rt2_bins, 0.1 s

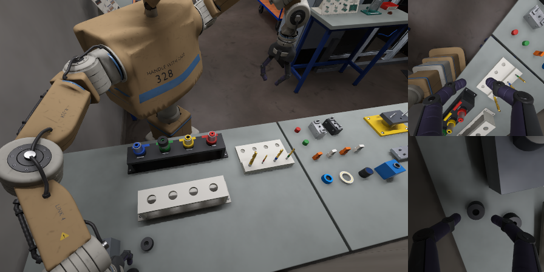R 391 -590 60, 0 0 -100, -55 84 0, 53, tips 0 -35 146, 0 35 146. L 418 208 291, 0 0 -100, 100 -3 0, 33, tips 0 25 146, 0 -25 147. Base. Camera 555 -449 738, -34 49 -81, 81 59 2

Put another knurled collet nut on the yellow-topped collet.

0 128 129 128 128 128 128 147 128 128 128 128 128 128 128 128 128 128 128 128 187 128 128 128 128 128 128 128 128 128
